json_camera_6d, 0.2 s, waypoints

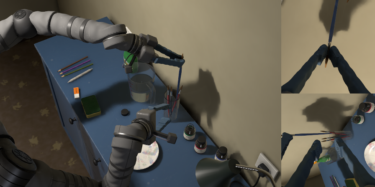R 81 67 1252, 46 -23 86, 1 97 26, 30. L 134 -112 1315, 86 27 42, -14 -68 72, 5. Camera 2131, -2 -64 -77
{"right": {"position": [0.081, 0.067, 1.252], "rotation": [0.887, 0.112, -0.447, 0.008, 0.966, 0.257], "gripper": 0.030}, "left": {"position": [0.134, -0.112, 1.315], "rotation": [-0.482, 0.685, 0.547, -0.139, -0.676, 0.724], "gripper": 0.005}}

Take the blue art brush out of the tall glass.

{"right": {"position": [0.081, 0.067, 1.252], "rotation": [0.887, 0.112, -0.447, 0.008, 0.966, 0.257], "gripper": 0.030}, "left": {"position": [0.127, -0.085, 1.331], "rotation": [-0.489, 0.852, 0.188, -0.205, -0.322, 0.924], "gripper": 0.000}}
